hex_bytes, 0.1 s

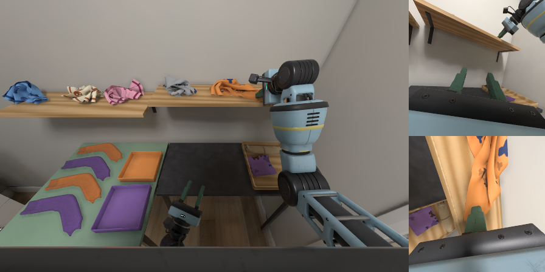R 227 253 535, -8 64 77, -5 -77 64, 0. L -33 502 264, 36 -37 86, 93 1 -38, 45. Base. Head 0 42. Camera 680, 0 67 74, 100 0 0

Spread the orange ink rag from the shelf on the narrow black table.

8007DB7D3800800800F5A80080080080080080097B800800800800800
